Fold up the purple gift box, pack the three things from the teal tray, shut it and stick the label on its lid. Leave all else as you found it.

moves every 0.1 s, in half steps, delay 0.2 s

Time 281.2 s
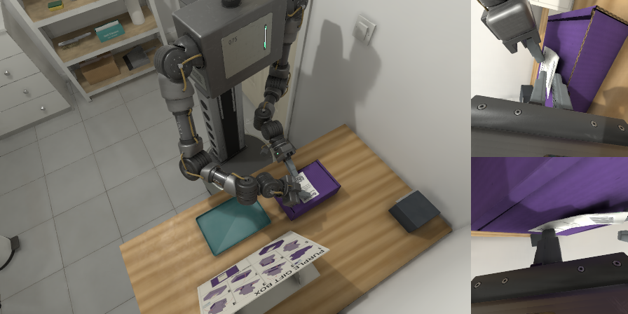C559 R558757357579561504494500600000e448727379 L547754377540534415483594530018e537739495

L483480559505500497500
L507484548509500494504
L527486535513500493500
L531488534513500495504
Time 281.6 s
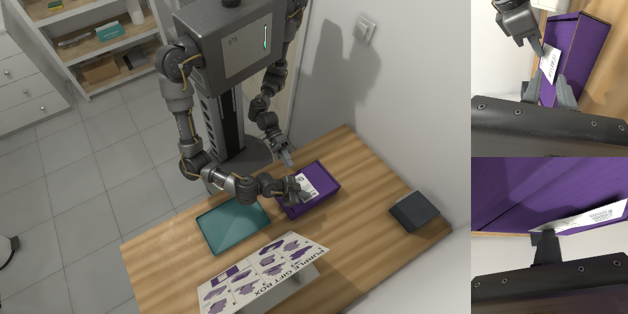C559 R558757357579561504494501600000e448727380 L543750388540536415483593531029e534740503

L531488536513500495500
L529488536513502495505
L529488536513502493500
R499508502 L529488536515502494504
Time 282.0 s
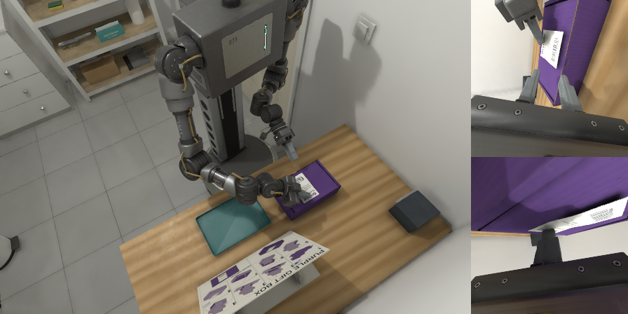C559 R558757357579561504494501600000e448727380 L548748395541541418487591539038e535740507

R494498508 L529488536515500494500e498500511
R488488519 L529486534513500495504
R478488536 L527486535513500493500
R471494550 L527486537513502495504
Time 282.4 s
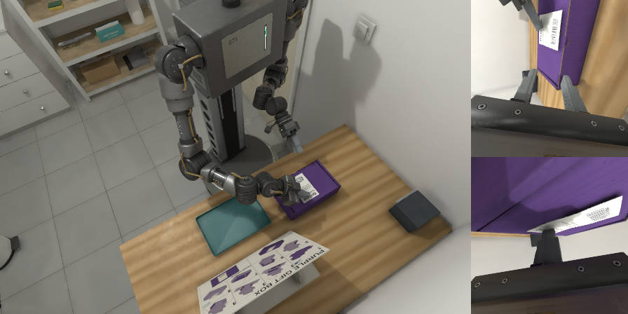C559 R558757358579562504494500600000e448727380 L554745402542547422491587548046e535740510

R477512540 L526486539513502495500e472496511
R488520519 L525486537513502495500e458494512
R499518502 L518492523e461494507
L508498508
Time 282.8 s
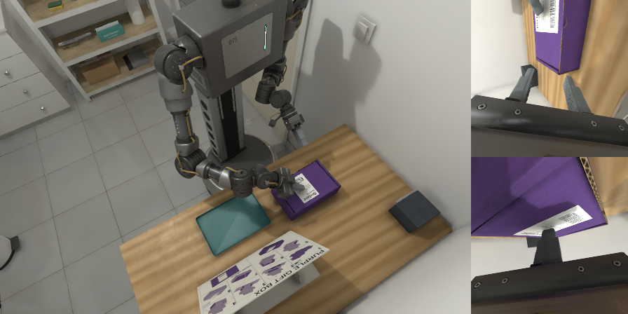C559 R553757365578562504494500600000e443729384 L559743409542552426495583555050e533740512

hold
R500510500
hold
hold
hold
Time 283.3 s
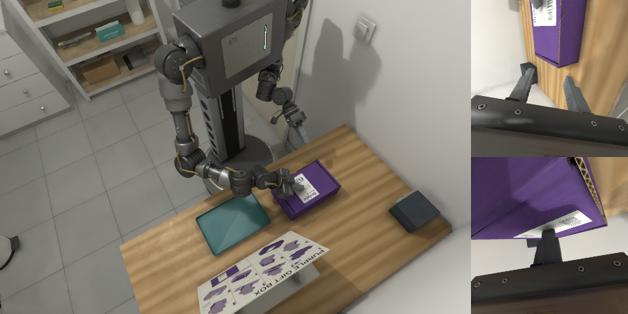C559 R553757365579561504494501600000e442730385 L560742411543553427496582557050e528739513

R498508500
R496498507
R490488517
R480488536
R471496550
R477512540
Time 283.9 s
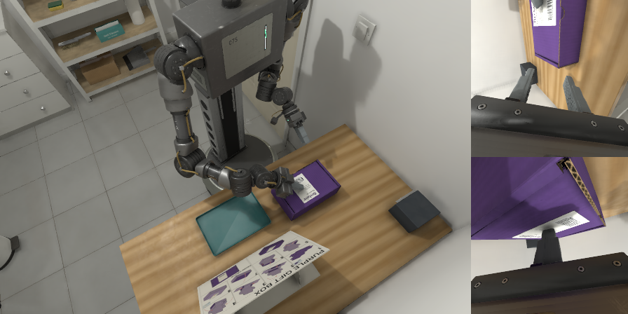C559 R553757366579562504494500600000e442730385 L561742411543553427496582557050e528739513

R488520519
R499518502
hold
hold
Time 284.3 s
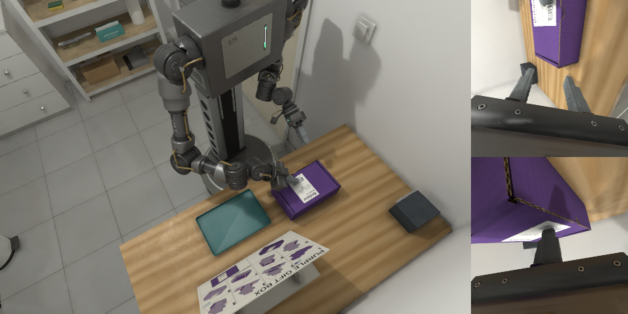C559 R548758373578562504494500600000e437732389 L560742411543553427496582557050e528739513

hold
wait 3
R500506500
R500486500
R498464499500504502513e506496492
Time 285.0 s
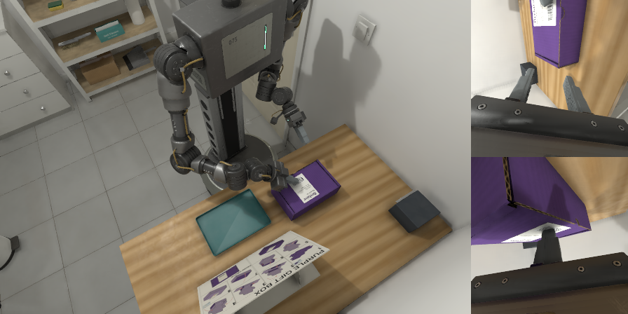C559 R549758373579561504494500600000e437732390 L560742411543553427496582557050e528739513

R485452489497522497500e487508522
R467458481494540493525e462524567
R452466479494552491500e451532598
R449466475494554491526e459530615
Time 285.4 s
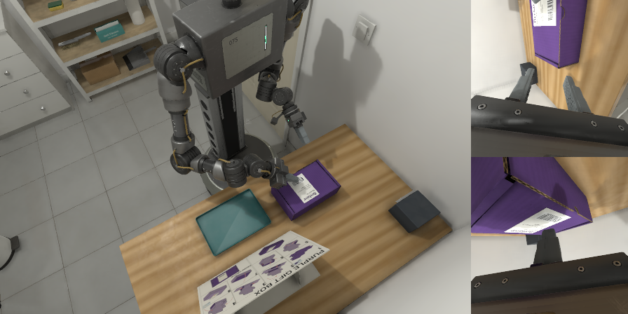C559 R547752372579561497503501600005e437732390 L561742410543553427496582557050e528739513

R449468475496552491500
R448468473498550492513
R448468473500548492500
R451468475502544493500
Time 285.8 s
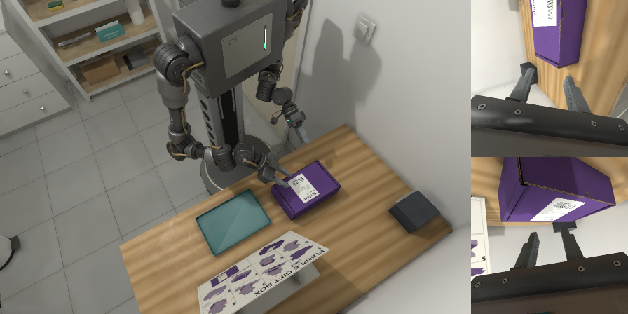C559 R538745368577556469536503593044e429738409 L561742411543553427496582557050e528739513

R465480484501530496500
hold
R495500495
hold
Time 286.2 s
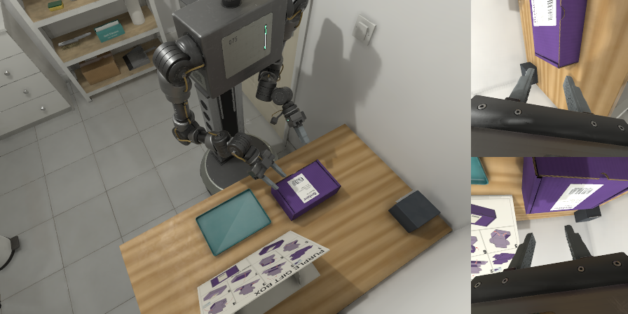C559 R530740364570553452557500582051e432740430 L561742411543553427496582557050e528739513

L500500500
hold
hold
hold
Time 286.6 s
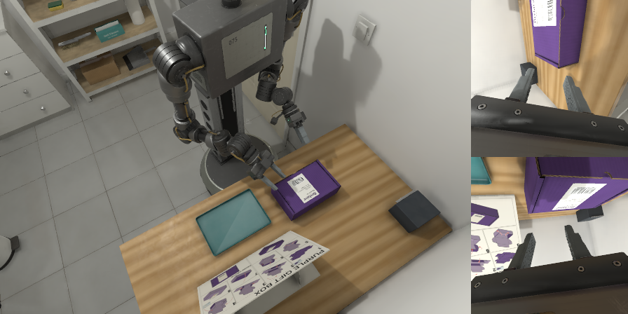C559 R529740364569553451557501582051e433740433 L561742411543553427496582557050e528739513

hold
hold
hold
hold
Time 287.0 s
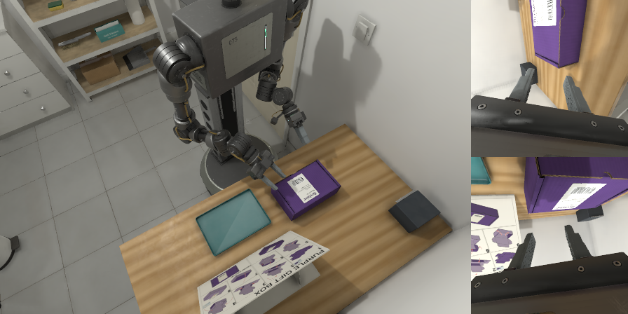C559 R529740364569553451557501582051e433740433 L561742411543553427496582557050e528739514

hold
hold
hold
hold
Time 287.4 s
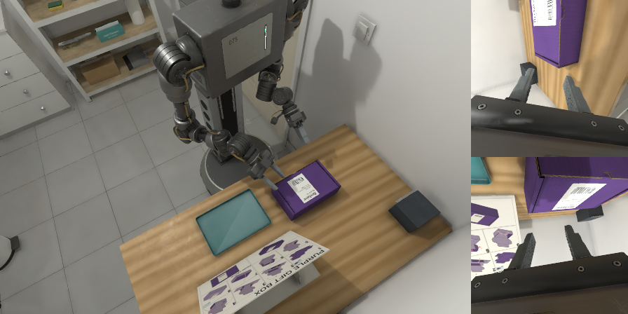C559 R529740364569553451557501582051e433740433 L561742411543553427496582557050e528739514

done
